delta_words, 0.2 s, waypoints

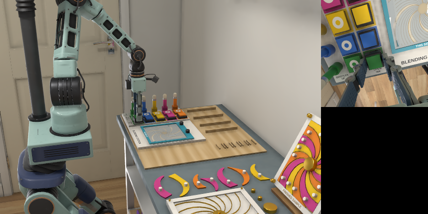R -103 684 1630, 0 100 0, 27 0 -96, 39. Base. Camera 747, 0 37 93, 100 0 0

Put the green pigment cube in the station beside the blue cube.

R down 12 tipaway 0 close 3 B500500500
